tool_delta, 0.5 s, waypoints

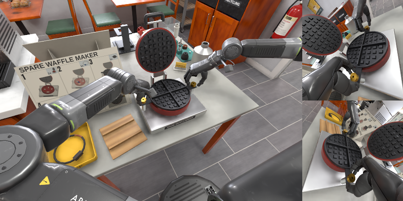R 220 495 524, 0 100 0, -99 0 15, 33, tips 15 22 124, 24 71 125, 6 70 126, -10 40 66, -21 39 59. L -35 495 416, 0 100 0, -43 0 -90, 33, tips 15 -23 125, 24 -71 126, 6 -71 126, -10 -40 65, -22 -40 59. Base. Camera 1394, 0 77 64, 100 0 0

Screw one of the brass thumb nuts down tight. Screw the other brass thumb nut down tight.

R499500500500500413500t500501500i500500500m500500500r500500500l501500500 L501499499500501415500t500500500i500500500m500500500r500500500l501501501 B500500500
